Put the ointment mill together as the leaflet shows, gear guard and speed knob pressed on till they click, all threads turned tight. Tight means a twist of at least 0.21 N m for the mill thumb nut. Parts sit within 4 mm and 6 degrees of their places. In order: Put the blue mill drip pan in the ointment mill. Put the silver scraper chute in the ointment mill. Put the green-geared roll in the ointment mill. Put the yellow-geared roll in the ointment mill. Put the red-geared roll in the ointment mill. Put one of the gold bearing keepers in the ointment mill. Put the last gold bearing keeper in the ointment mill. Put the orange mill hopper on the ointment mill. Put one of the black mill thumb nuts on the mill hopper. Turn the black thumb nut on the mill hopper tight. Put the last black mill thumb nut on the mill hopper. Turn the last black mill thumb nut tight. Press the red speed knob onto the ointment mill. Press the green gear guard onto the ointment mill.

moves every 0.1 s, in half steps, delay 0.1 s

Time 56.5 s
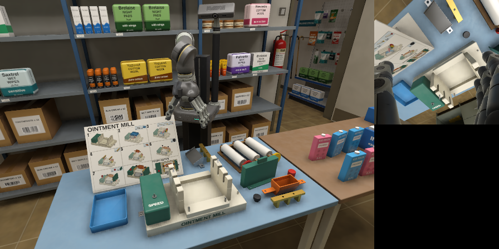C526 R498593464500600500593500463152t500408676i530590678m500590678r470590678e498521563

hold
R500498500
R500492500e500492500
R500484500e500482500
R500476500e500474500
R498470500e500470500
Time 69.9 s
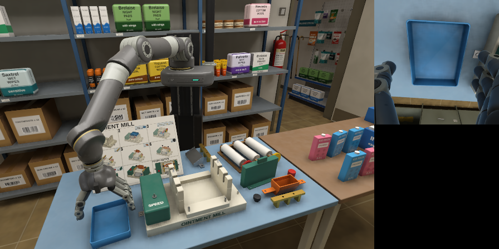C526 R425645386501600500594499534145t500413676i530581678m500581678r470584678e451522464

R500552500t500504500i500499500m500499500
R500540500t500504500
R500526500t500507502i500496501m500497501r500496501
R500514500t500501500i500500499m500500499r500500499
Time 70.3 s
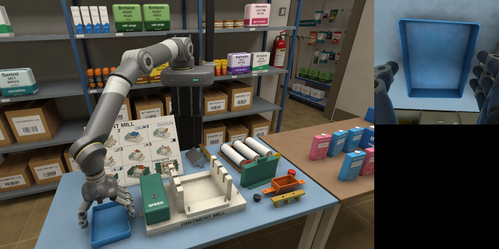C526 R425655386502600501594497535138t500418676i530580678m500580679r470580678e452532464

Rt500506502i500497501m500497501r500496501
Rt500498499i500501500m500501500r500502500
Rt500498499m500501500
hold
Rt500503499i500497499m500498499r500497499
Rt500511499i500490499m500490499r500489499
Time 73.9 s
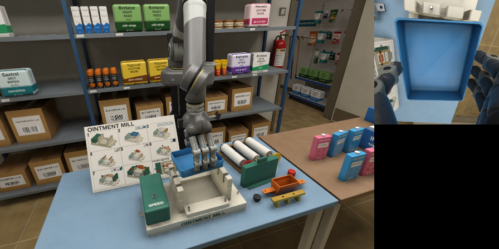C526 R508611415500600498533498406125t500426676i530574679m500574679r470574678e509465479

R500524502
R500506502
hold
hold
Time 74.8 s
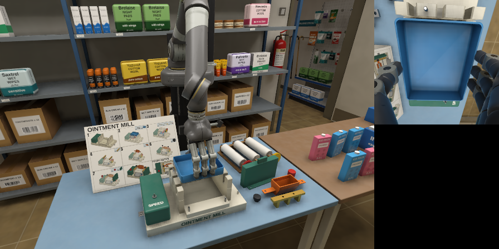C526 R508616415500600498529498404125t500426676i530574679m500574679r470574678e510468477

R500508500
R500508500
R500508500
R500506500
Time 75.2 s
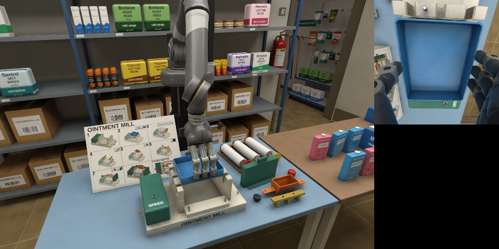C526 R508618415500600498529498404125t500426676i530574679m500574679r470574678e510470476

R500506500
R498508500
R498506500
hold
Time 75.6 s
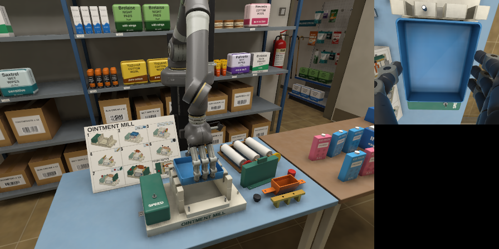C526 R508619415500600498529498404125t500426676i530574679m500574679r470574678e510471475

hold
R500516500
R500532500
R500546500
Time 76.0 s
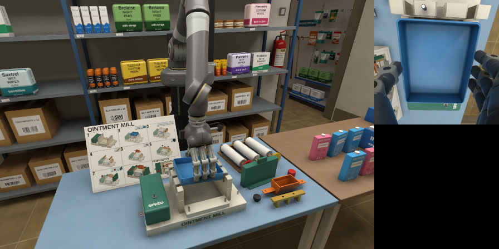C526 R508622415500600498529498404125t500426677i530574679m500574679r470574678e510473474

R498552500
R498556502t500514501i500496500m500490501r500490501
R500552500
R500542500
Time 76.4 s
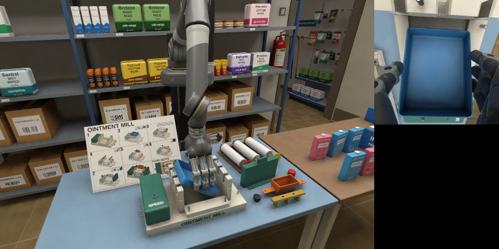C526 R508633415500600498529498404125t500427677i530566679m500575678r470575678e510481469

R500534502
R500524500
R500514500500502500500t500515502
hold
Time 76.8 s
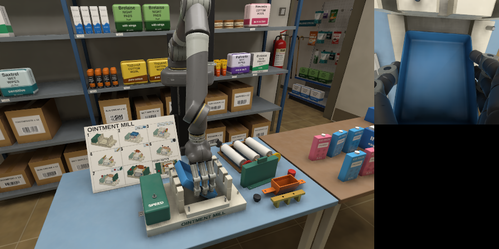C526 R508637415500600497530497405125t500427676i530566679m500575678r470575677e509483467

hold
R500514498
R502516494
R502518492
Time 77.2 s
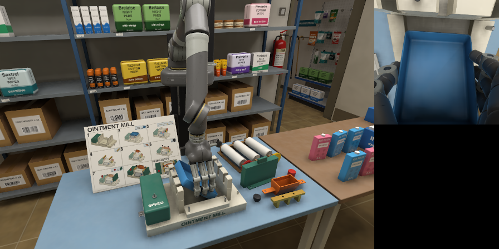C526 R508637415500600497530497405125t500426676i530566679m500575678r470574677e509483467

R500502498500500500500
hold
hold
hold
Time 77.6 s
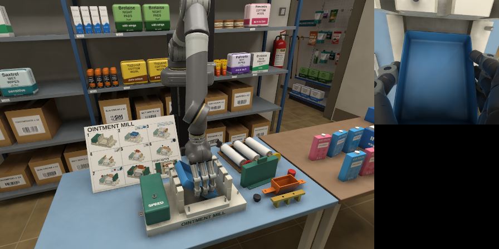C526 R508637415501600497530497405125t500427676i530566679m500575678r470574677e509483468

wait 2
R500498500
R500496500
R500496498
hold
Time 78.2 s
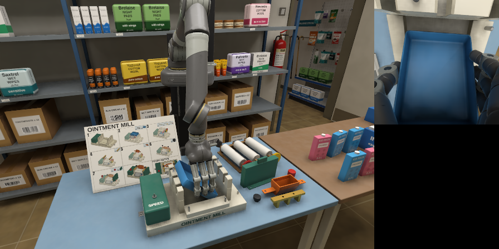C526 R508637415500600497530497405125t500427676i530566679m500575678r470575677e509483468

hold
hold
hold
R500500496
R502502492
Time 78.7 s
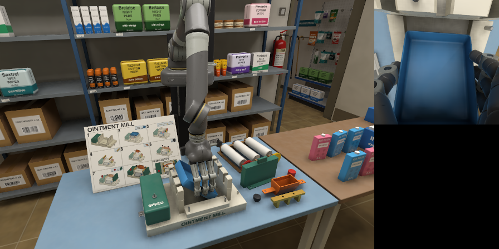C526 R508637415500600497530497405125t500427676i530566679m500575678r470574677e509483468

R502504490
R500500500500500500500
hold
hold
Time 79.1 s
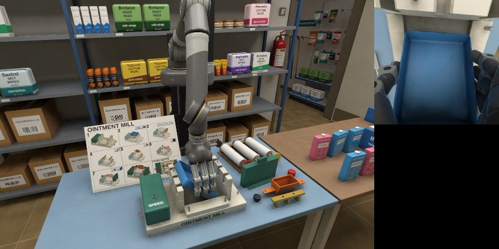C526 R508637414500600498530498405125t500426676i530565679m500574678r470574678e509483467

hold
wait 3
R500502500
R500504500
hold
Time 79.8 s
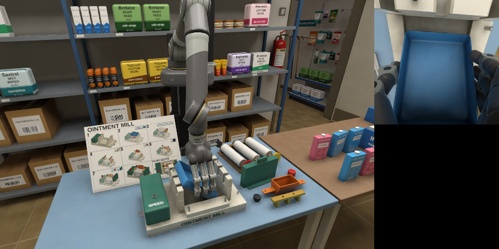C526 R508637415500600497530497405125t500426676i530566679m500574678r470574678e509483467

R500504500
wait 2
R500502498
R500502500
R500500502
R502498500
R502500500
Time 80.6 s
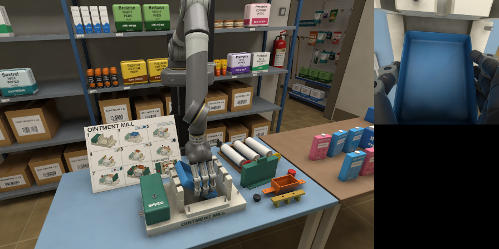C526 R508637415501600497530497405125t500426676i530566679m500575678r470574678e509483468

R500504500
hold
R500504500
hold
R502502498
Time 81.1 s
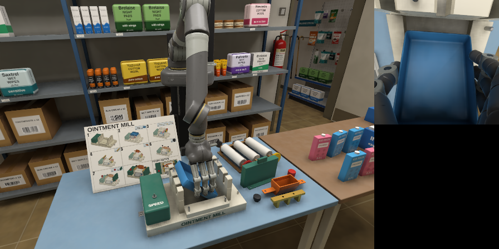C526 R508637415501600497530497405125t500426676i530566679m500575678r470574678e509483467

R502502496
hold
R498498496
R500500498
hold
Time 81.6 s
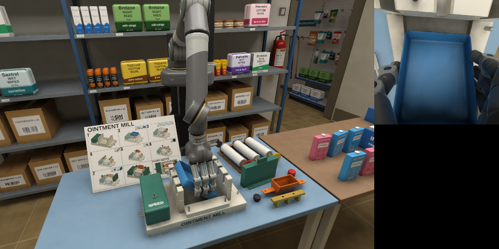C526 R508637415501600497530497405125t500426676i530566679m500575678r470574678e509483467

R502504500
hold
R500506500
R500504498
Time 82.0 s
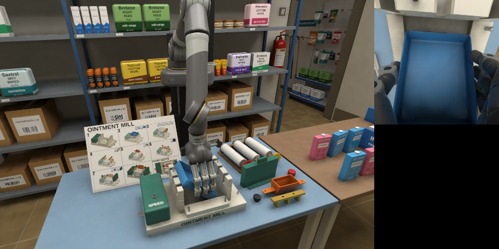C526 R508637415501600497530497405125t500426676i530566679m500575678r470574678e509483467

R498502498
R498502500
hold
R498504500
R498506502
hold
R498504500
R496502502
hold
R496502504
R498500504
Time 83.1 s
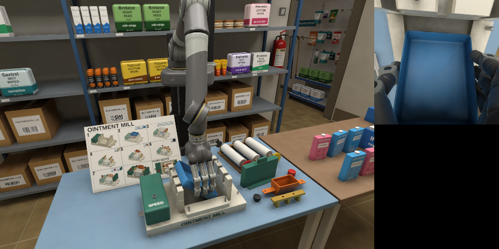C526 R508637415501600497530497405125t500427676i530566679m500575678r470575677e509483468

hold
R502500500
R504498500
R504500500
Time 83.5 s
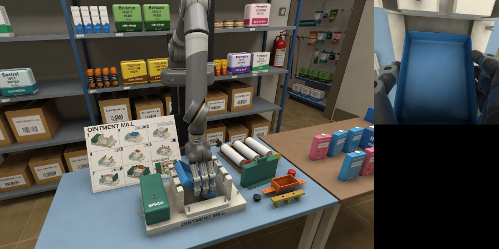C526 R508637415500600497530497405125t500427677i530566679m500575678r470575677e509483468

R502504500
R500506500
hold
R500506500
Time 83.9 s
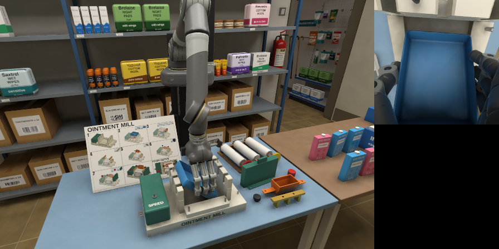C526 R508637415501600497530497405125t500427676i530566679m500575678r470575677e509483467

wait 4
R500504500
R502502498
hold
hold
R500504500
hold
R500506500
R502504498
R500502496
hold
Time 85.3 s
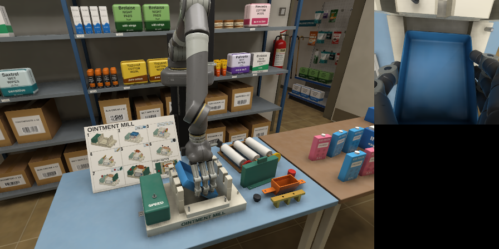C526 R508637415501600497530497405125t500427676i530566679m500575678r470575677e509483467

R500504498
R500506500
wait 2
R500502496
hold
R500504498
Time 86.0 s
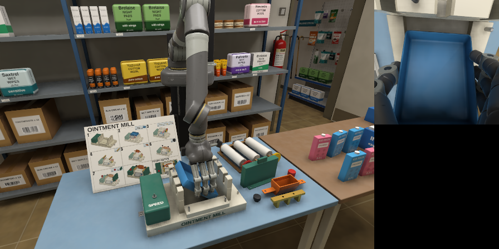C526 R508637415501600497530497405125t500427676i530566679m500575678r470575677e509483467

R500504500
R500506500
hold
R498504498
R498502494
R496502492
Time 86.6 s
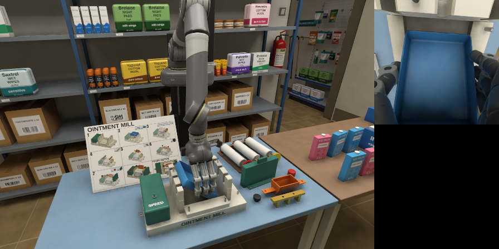C526 R508637415501600497531497405125t500427676i530566679m500575678r470574677e509483467

R496500492
R496498494
R496500498
R498504500
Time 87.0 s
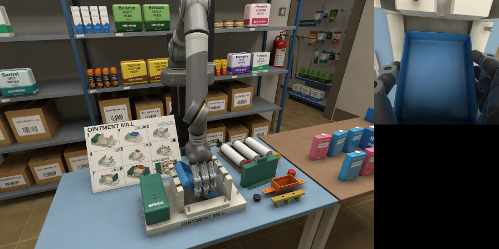C526 R508637415501600498531497405125t500427676i530566679m500575678r470575677e509483467

hold
R498504500
hold
R496502498
R494502496
hold
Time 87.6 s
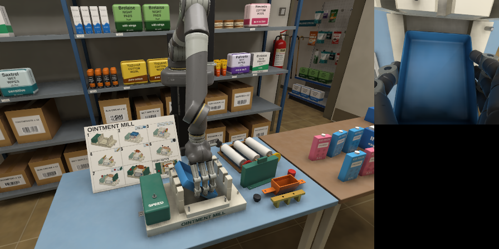C526 R508637415501600497531497405125t500427676i530566679m500575678r470575677e508483467

R492500498
R494500500
R498502500
R500504500
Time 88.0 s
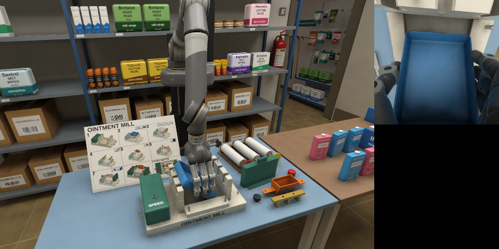C526 R507637415500600497531497405125t500427676i530566679m500575678r470575677e508483467

hold
R500506500
R500504502
R498502504t500514501m500489502r500489502
hold
R500500504
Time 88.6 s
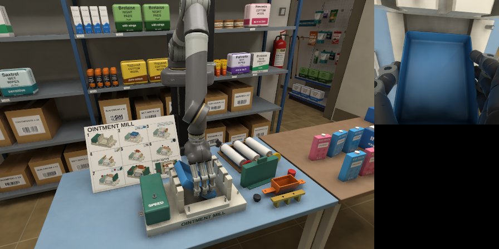C526 R507637415500600497531497405125t500427676i530566679m500575678r470575677e509483468

R502498506
R502502504
hold
R500504500
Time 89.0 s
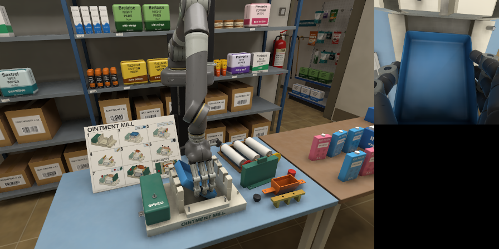C526 R508637415500600497530497405125t500427676i530566679m500575678r470575677e509483468

hold
R500506500
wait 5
R500504500
R502502500
hold
R502504502
hold
R500506502
R502506502
R504504502
R502502500
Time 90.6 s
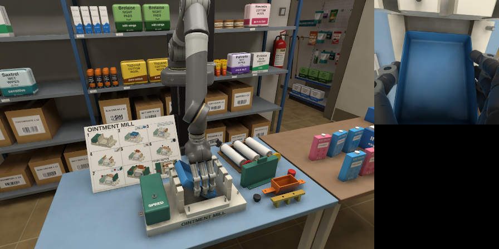C526 R508637415500600497530497405125t500427676i530566679m500575678r470574678e509483468

R500504500
hold
R500506502
hold
R502506500
R504504500
hold
R502504502
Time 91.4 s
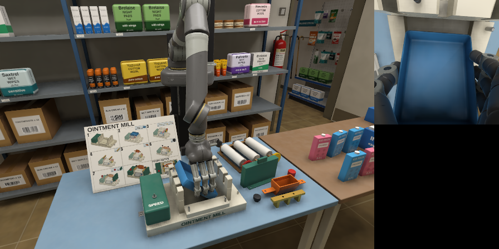C526 R508637415501600497530497405125t500427676i530566679m500575678r470574678e509483468

R500504502
hold
R500506502
R502504500
R504502500
hold
R502504500
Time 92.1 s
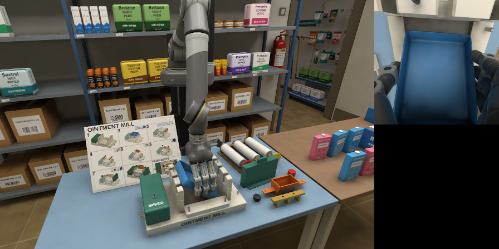C526 R509637415501600497530497405125t500427676i530566679m500575678r470574678e509483468

R500506500
hold
hold
R502504498
R502502498
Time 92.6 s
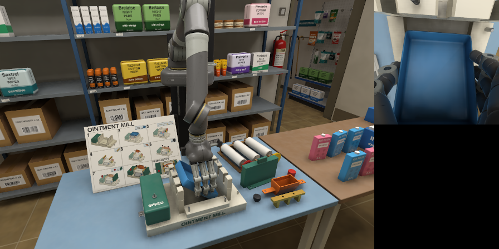C526 R509637415501600497530497405125t500427676i530566679m500575678r470574678e509483467

hold
R500504500
R500506500
hold
R500506498
R502504496
hold
R500504500
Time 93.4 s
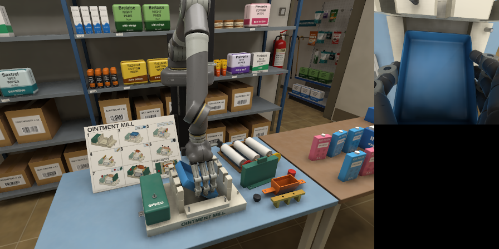C526 R509637415501600497530497405125t500426676i530566679m500575678r470574678e509483467

hold
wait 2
R500502498
R500500496
R500502498
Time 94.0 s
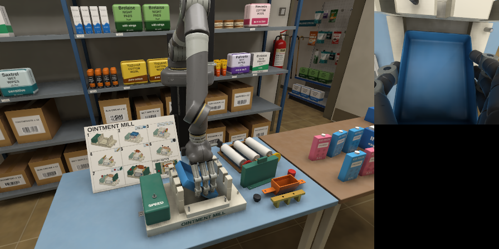C526 R509637415501600497530497405125t500426676i530566679m500575678r470574678e509483467

R500504498
hold
R500506500
hold
R500504496
R498502496
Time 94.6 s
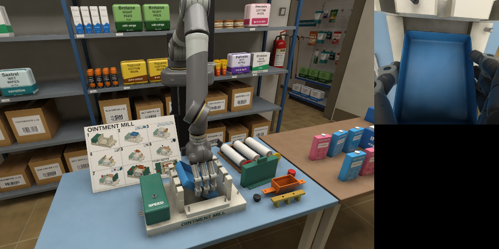C526 R509637415501600497530497405125t500426676i530566679m500575678r470574678e509483467

R498504498
R498504500
R498504500
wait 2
R496502496
R494502494
R494502492
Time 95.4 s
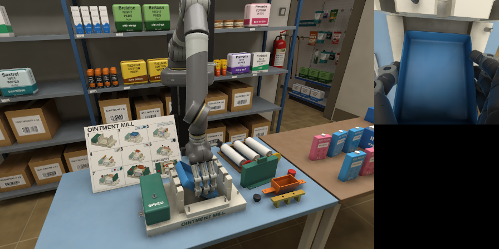C526 R508637415501600497531497405125t500426676i530566679m500575678r470574678e508483467

R494500492
R496500498
R498502500
R498504500
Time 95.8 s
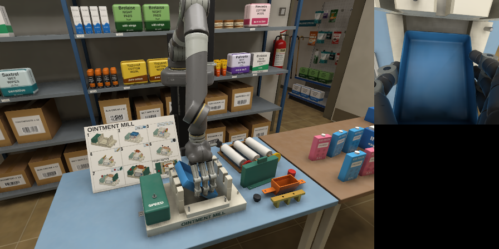C526 R508637415501600497531497405125t500426676i530566679m500574678r470574678e508483467

hold
R498506500
R496504498
hold
hold
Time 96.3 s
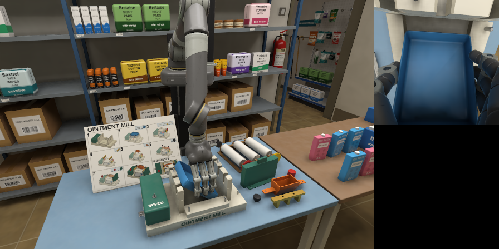C526 R508637415501600497531497405125t500426676i530566679m500574678r470574678e508483467

R498498498
R496496498
hold
hold
R500498500
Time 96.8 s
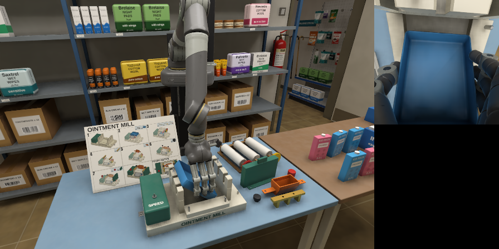C526 R508637414500600497530497405125t500426676i530566679m500574678r470574678e509483467

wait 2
R502500498
R504504496
R504504494t500516502m500491501r500491502
R500500500
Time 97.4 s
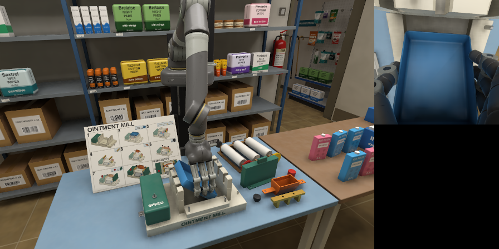C526 R508637414500600498530498405125t500426676i530565679m500574678r470573678e509483467

hold
hold
hold
hold
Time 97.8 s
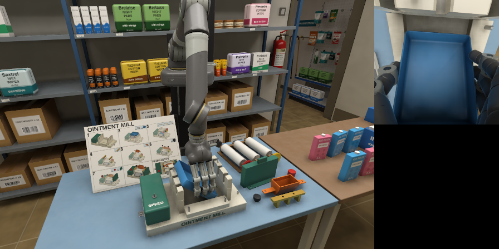C526 R508637414500600497530498405125t500426676i530566679m500574678r470574678e509483467

hold
Ri500505500
Ri500506500
Ri500508499
Ri500509499r500490502
hold
Ri500503500
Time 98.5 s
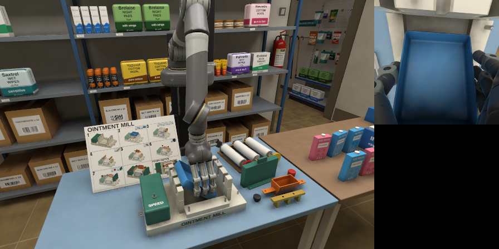C526 R508637414500600497530498405125t500426676i530575679m500574678r470574678e509483467

Ri500502501
hold
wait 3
R504498502
R508496504
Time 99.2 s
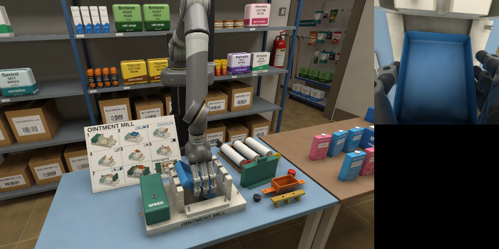C526 R508637415500600497530498405125t500426676i530578679m500575678r470574678e509483468

R510498504500500500500
R510498504
R508500504
R508500504
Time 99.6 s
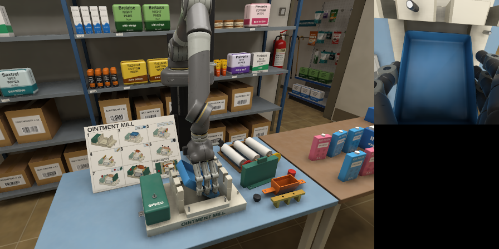C526 R510636415500600497530498405125t500427676i530578679m500575678r470574678e511482468

R510500504
R510498504
R510498504
R510500504
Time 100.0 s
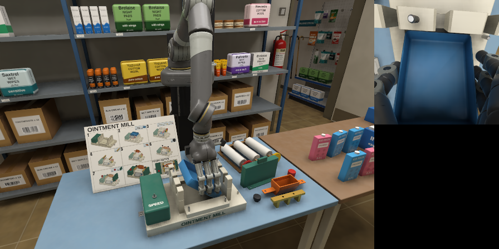C526 R513636416500600497530498405125t500427676i530578679m500575678r470574678e512482469

hold
hold
hold
hold
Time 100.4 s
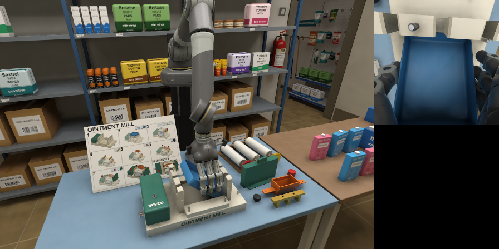C526 R513636416500600497530498405125t500427676i530578679m500575678r470574678e513482469

hold
R502502502
R502506504
R502508504
R498508500
